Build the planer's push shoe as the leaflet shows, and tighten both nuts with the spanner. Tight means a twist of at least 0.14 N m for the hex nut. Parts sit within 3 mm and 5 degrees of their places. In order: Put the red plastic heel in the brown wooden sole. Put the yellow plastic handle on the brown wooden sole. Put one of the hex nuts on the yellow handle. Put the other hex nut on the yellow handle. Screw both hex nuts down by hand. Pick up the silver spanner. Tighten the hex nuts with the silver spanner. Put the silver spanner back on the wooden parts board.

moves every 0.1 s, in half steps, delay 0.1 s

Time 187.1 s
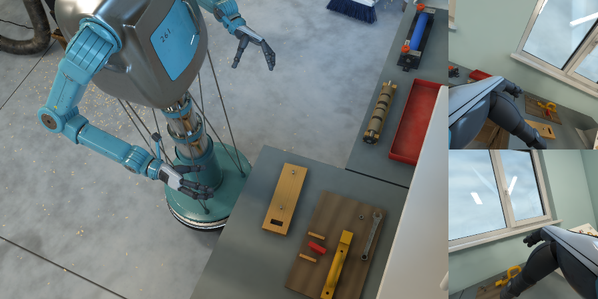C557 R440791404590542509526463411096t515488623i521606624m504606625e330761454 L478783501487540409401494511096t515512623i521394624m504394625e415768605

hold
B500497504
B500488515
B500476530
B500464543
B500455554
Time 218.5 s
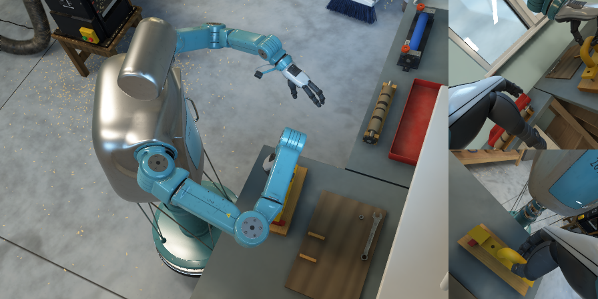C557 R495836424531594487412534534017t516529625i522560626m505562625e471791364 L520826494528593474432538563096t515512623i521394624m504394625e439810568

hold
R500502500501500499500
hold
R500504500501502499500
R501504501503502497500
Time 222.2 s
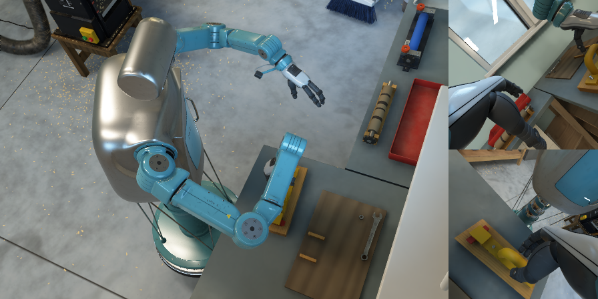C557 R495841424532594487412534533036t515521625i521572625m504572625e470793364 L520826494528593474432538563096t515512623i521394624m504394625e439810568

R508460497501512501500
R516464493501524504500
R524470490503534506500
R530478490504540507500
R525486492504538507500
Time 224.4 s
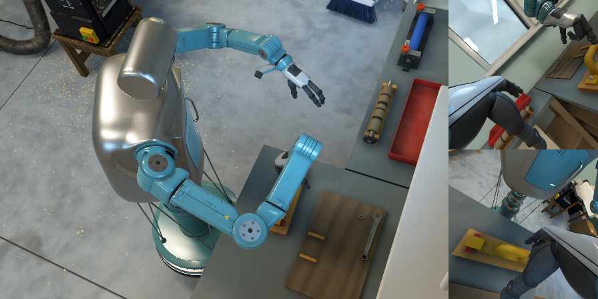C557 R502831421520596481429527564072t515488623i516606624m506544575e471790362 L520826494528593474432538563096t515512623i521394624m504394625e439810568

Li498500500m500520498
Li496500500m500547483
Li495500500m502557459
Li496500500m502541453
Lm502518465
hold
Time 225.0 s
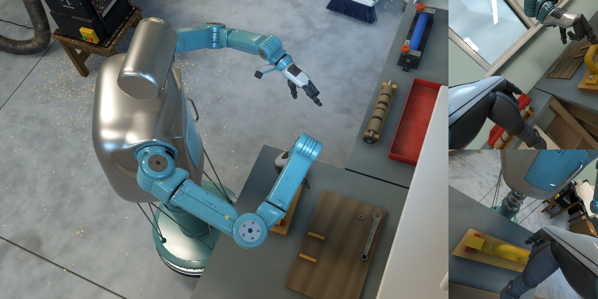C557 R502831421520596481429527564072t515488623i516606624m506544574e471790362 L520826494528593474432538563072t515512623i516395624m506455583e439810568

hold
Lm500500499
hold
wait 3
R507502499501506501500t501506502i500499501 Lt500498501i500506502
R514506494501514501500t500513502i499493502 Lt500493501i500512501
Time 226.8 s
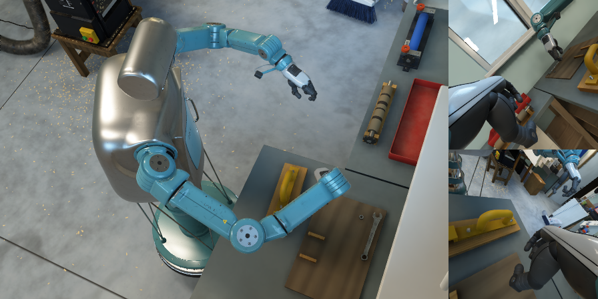C557 R527844410498599486504514599017t517525606i517570608m506544574e468794361 L520826494528593474432538563026t516484609i517430607m506457575e439811569

R558526476507554496500i501496500 Lt501491497
R555526476507556496500 Lt501492499i500501500
R555526476507554496500t501503500i500498500 Lt500497499i500504499m500500499
R555526476506554494500 Lt500503500i500501500m500500499
R554526478506554494500t500502499i500498499m500500499 Lt500499500m500499500
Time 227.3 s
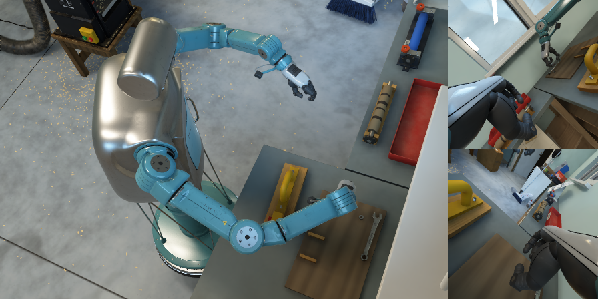C557 R543851404495600494553508585015t517525607i518566608m506544574e467797362 L520826494528593474432538563015t517476606i518435607m506457574e439811569

R554526478507554493500t500501500i499500500m501500500e500506506 Lt501497500m500500501
R550528479506550492500t500501499i500498499m501500500
R544530482504544493500t500504499i500496499m500500498 Lt500498499i500503499m500501500
R531532489501532496500t500501500i500499500m499500500 Lt500493498i501508497m500500497
R520528494501520496500i500502501 Lt500499500i500499500m500499500
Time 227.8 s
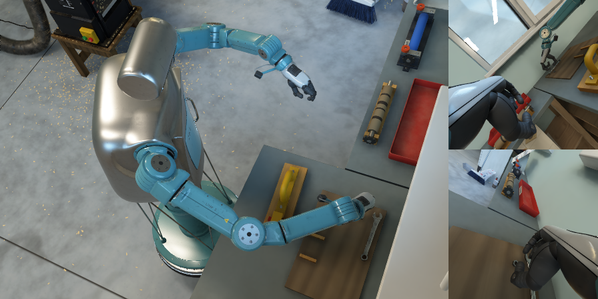C557 R555859398499600500583501556010t517528606i518563607m506544573e468799365 L520826494528593474432538563010t517472606i518437607m506457574e439810568

R508522497 Lm500499501
R503516500m500500501
R501508501
hold
hold
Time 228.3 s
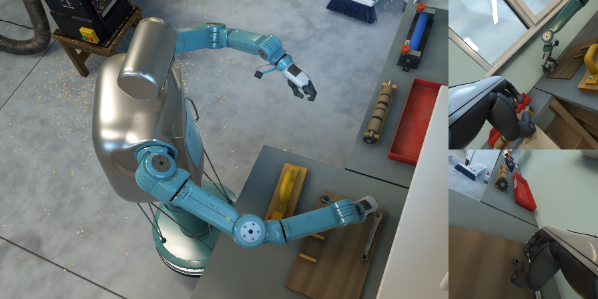C557 R556862398500600500585500553012t517528606i518566608m506543574e468801367 L520826494528593474432538563012t518472606i518434608m506456575e439810568

R499506499500506500500
R499514499500510500500
R499522499499510501500
R499526499499508501500
R499520499500506500500
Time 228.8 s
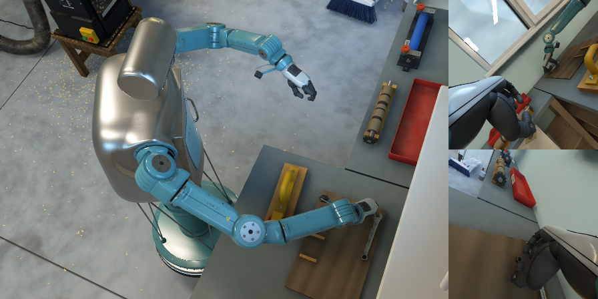C557 R556866398499600500588501547012t517528606i518566608m506543574e468802368 L520826494528593474432538563012t518472606i518434608m506456575e439810568

R500512500
hold
R500502500
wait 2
R500502500t500505500i500496500
hold
Ri500496500
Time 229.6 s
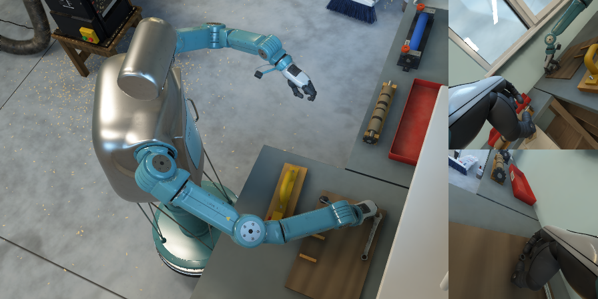C557 R556868398500600500589500546010t517529606i518565607m506543574e468803368 L520826495528593474432538563012t518472606i518434608m506456575e439810568

Ri500496501
Ri500496501
Rt500501500i500496500
Rt500502500i500495500
Rt501503500i501495500
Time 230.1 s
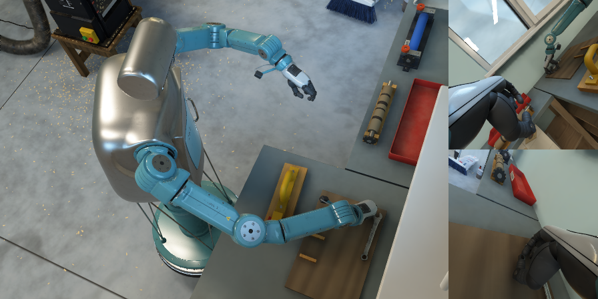C557 R556868398500600500589500546003t517533606i518559608m506543574e468803368 L520826495528593474432538563012t518472606i518434608m506456575e439810568

Rt501500500i500499500
Rt501502498i501498498m500500498
Rm500500497
Rt500504498i500496498
Ri500497499m500500497
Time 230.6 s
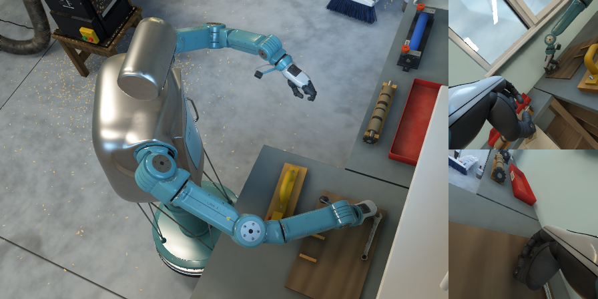C557 R556868398500600500589500546002t518534606i519558607m506544572e468803368 L520826494528593474432538563012t518472606i518434608m506456575e439810568

Rm500500497
Rt500503499m500500497
Rm500500497
R500500500
R500494500m500500497
R500488500
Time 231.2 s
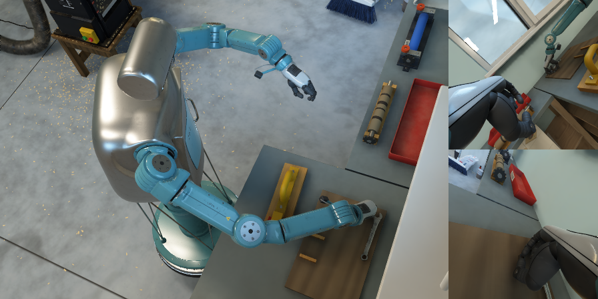C557 R556868398500600500589500546002t518534606i518558607m506544567e468803368 L520826494528593474432538563012t518472606i518434608m506456575e439810568

R500478500
R499468501i501496499m500501498
R489456508500504500500
R476448521500508500500
R457448534500514500500 L500500500
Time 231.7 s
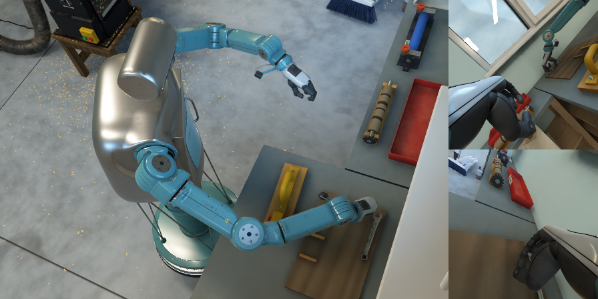C557 R554859399500600500590500544002t518534606i519558608m506545564e466800362 L520826494527593474432538563012t518472606i518434608m506456575e439810568

R440452548501520501500
R428458558501524501500e482494470
R423462565501526501500
R421466568501528501500
R419468569501528501500
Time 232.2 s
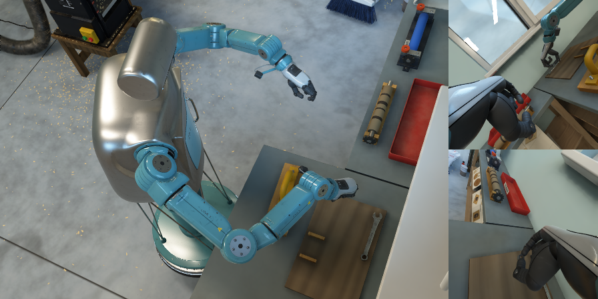C557 R537847413500600500597500525002t518534606i519558608m506545564e461800356 L520826494527593474432538563012t518472606i518434608m506456575e439811568

R419470569501528501500
R418474570501526504500
R418480570501526504500
R419486569500528503500
R428498561500524503500e518526558
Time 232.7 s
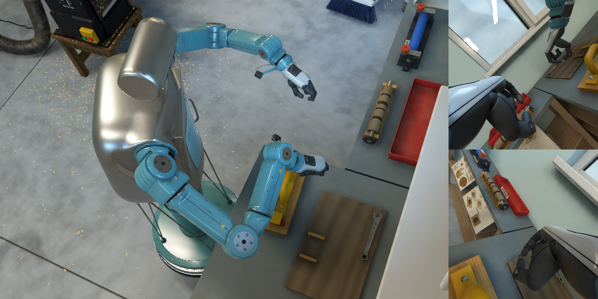C557 R515840432500600502600500499002t518534606i519558608m506545564e464806365 L520826494527593474432538563012t518472606i518434608m506456575e439811568

R440514551500520503500
R459534535500514500500
R477554520
R491560508500502503500
R499558501
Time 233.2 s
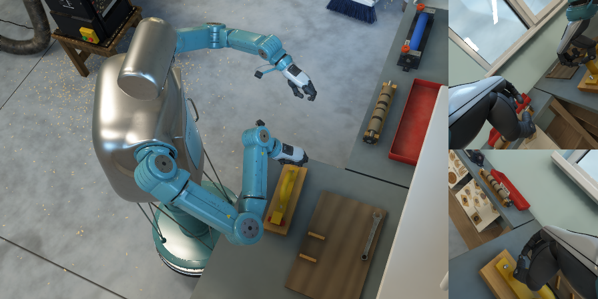C557 R503848442500600502599500486002t518534606i519558608m506545564e463814373 L520826494528593474432538563012t518472606i518434608m506456575e439810568

R500548500
R500532500
R500516500
R500506500
hold
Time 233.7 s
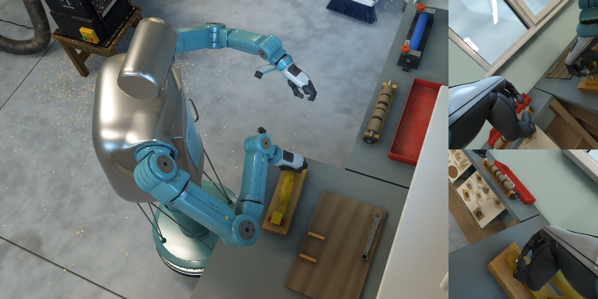C557 R503857442499600502599501486002t518534606i519558608m506545564e460816373 L520826494528593474432538563012t518472606i518434608m506456575e439810568

hold
hold
R501500499501502504500
R503498497503504511500e507490499
R504498496503504514500
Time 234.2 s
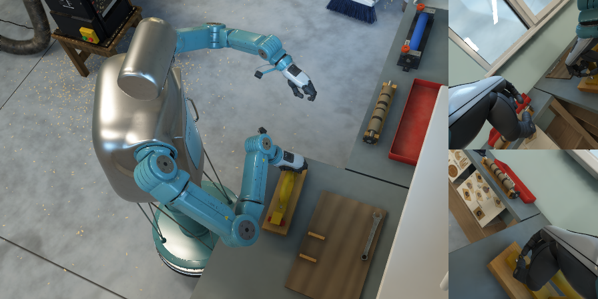C557 R503857442495600503599505484002t518534606i519558608m506545564e461816373 L520826495528593474432538563012t518472606i518434608m506456575e439810568

R504496496504504513500
R500498497503502508500
hold
hold
R500502500500502503500
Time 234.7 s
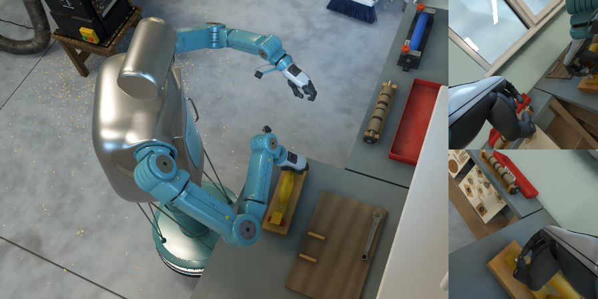C557 R503857441489599505598512483002t518534606i519558608m506545564e461815373 L520826495527593474432538563012t518472606i518434608m506456575e439810568

R501504501500502506500
R501508501
R500510500
R500512500500502500500
R500510500
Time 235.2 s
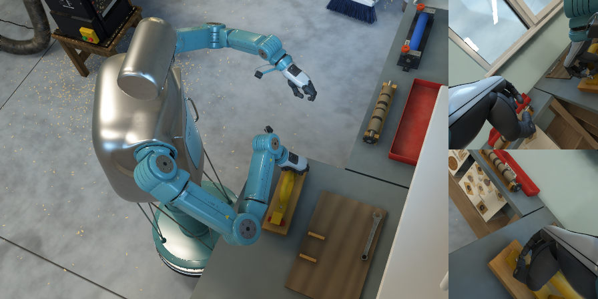C557 R503859441486599505597515481002t518534606i519558608m506545564e461815374 L520826494528593474432538563012t518472606i518434608m506456575e439810568

R500508500
R500506500
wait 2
Rt500501500i500498499
Rt500500501i500499500
Rt500499500i500501500
Rt500498500i500502500
Rt500497500i500503500
Rt500496500i500504500
